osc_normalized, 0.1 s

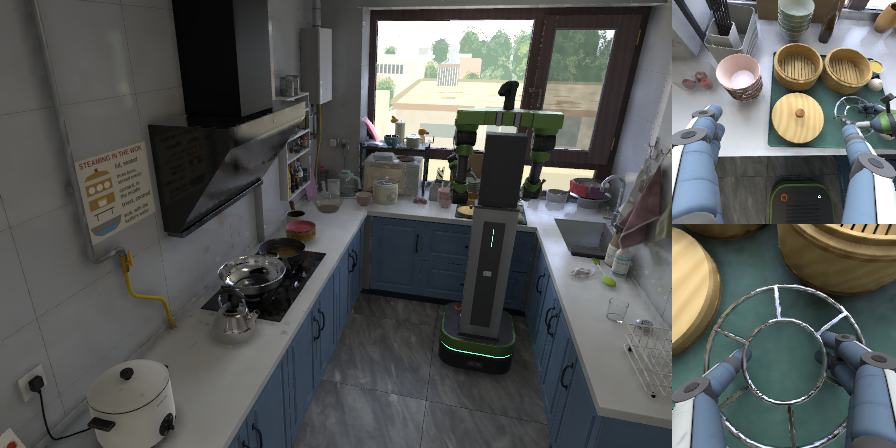R 612 -94 238, 46 27 -85, 51 -86 1, 71, tips 0 -45 146, 12 44 147, -12 42 147. L 501 193 513, 67 -5 -74, -7 -100 0, 126, tips 0 75 145, 12 -74 147, -12 -74 147. Base. Camera -2768 220 1437, 89 26 -38, 28 -96 0

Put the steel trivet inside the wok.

[0.000, 0.000, 0.000, 0.000, 0.000, 0.000, 0.28, 0.000, 0.029, 0.000, 0.000, -0.022, 0.000, 0.000, -0.023, 0.000, 0.000, 0.000, 0.000, 0.000, 0.000, 0.000, -1.00, 0.000, 0.000, 0.000, 0.000, 0.000, 0.000, 0.000, 0.000, 0.000, 0.000, 0.000, 0.000]
